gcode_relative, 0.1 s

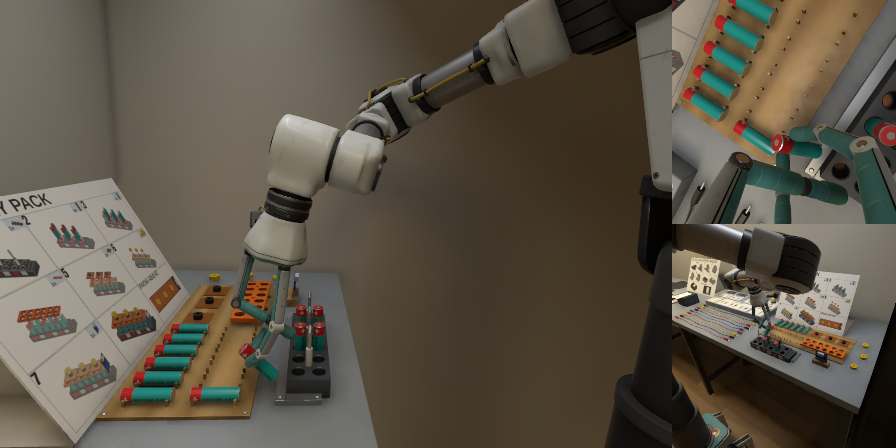R 484 -175 62, 24 0 -97, -97 -1 -24, 43, tips 0 53 154, 13 6 202, -14 7 202. Base. Camera 405 304 351, -8 -98 -21, -100 7 5

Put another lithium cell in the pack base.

G91 G1 X0.0 Y0.0 Z0.0 A0.0 B0.0 C0.0 S28.2
